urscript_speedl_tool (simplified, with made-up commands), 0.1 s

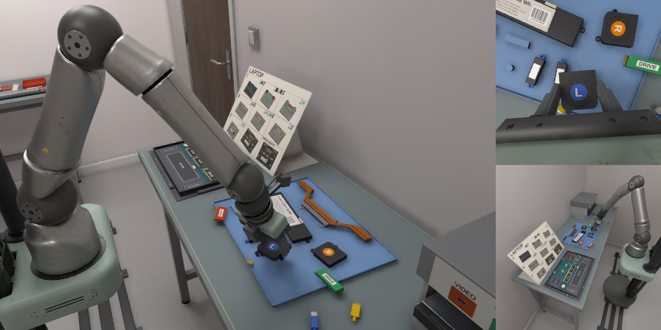R 32 586 665, 25 93 25, 72 -1 -70, 57. Base. Camera 648, -2 49 87, 100 5 0

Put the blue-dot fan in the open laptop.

speedl(in_tool([0.139, -0.231, -0.022, 0.00, 0.05, 0.17]), a=5)
rq_move(142)
set_base([0.000, 0.000, 0.00])
